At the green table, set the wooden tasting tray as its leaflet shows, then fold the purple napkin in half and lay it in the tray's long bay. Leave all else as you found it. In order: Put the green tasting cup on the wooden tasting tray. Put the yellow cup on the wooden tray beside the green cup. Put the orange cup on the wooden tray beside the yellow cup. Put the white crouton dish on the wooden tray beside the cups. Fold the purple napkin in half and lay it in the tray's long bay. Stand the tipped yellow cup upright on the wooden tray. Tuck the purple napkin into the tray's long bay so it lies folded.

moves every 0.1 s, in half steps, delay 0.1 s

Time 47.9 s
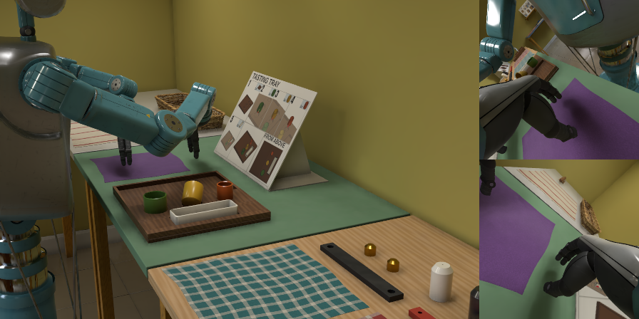C517 R454638726500600500473500596052t515513624i521580625m504580625e446600637 L402638711501600500473500596068t515495624i521412626m504411625e335580771

B491499540
B494500526
L502500500500500502500 B497500512
hold
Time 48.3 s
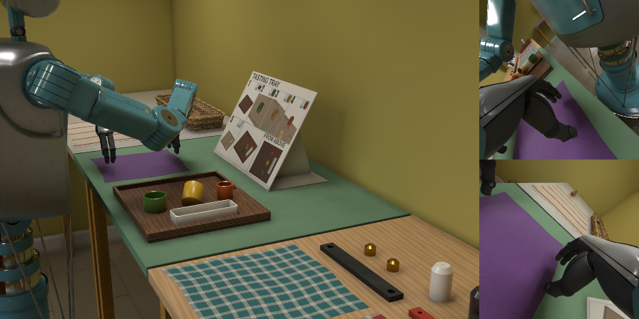C517 R441638735500600500463500593052t515513624i521580625m504580625e443600644 L391638714501600500463500593068t515495624i521412626m504411625e321581768

hold
hold
hold
R498520500 L500520500t500499500i500501500m500502500
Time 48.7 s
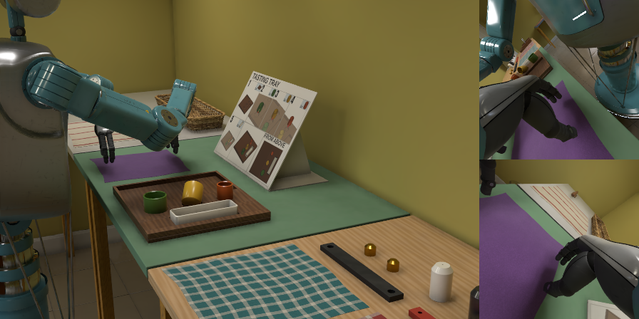C517 R441638735500600500463500593052t515513624i521580625m504580625e444600644 L391638714500600500463500593068t515495624i521412626m504411625e322580768

R498538500 L502538500t500495500i500504500m500505500
R498540500 L502540500
R500528500 L500528500t500495500i500504500m500505500
R500514500 L500514500t500496500i500505500m500504500
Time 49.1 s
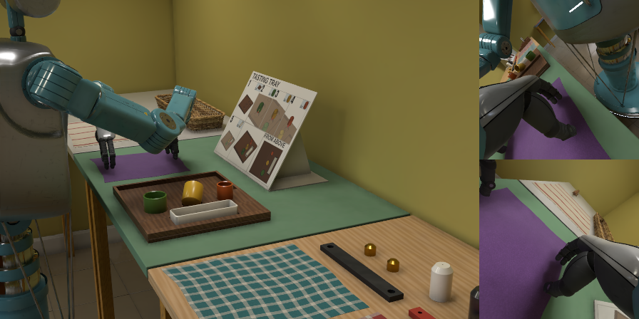C517 R441645735500600500463500593052t515513624i521580625m504580625e442602644 L392645714500600500463500593060t515491624i521416626m504416625e322584767

Lt500496500i500503500m500501500
Lt500499500m500502500
Lt500496500i500503500m500502500
R500502500 Lt500499500i500501500m500501500
R502504500 L500504500
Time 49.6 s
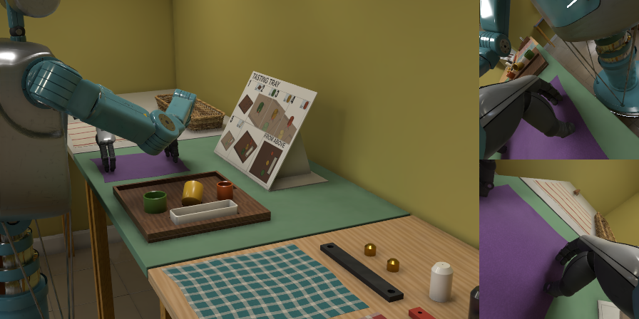C517 R440646735500600500463500593052t515513624i521580625m504580625e442602644 L392646714500600500463500593051t515486624i521420626m504420625e322584767

R500506500 L500506500t500501500
R500508500 L500508500
R500510498m500501500 Li500499500
hold
